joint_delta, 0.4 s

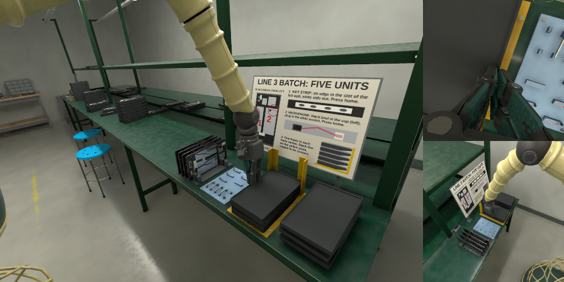R joints 117 -2 -12 95 9 -24 0, 753 -346 67, -4 -13 -99, 21 97 -14, 3. Torso joints 725. Camera 192 -614 503, 71 57 -41, 59 -80 -9

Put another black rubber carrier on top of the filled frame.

R498501501497498501496497
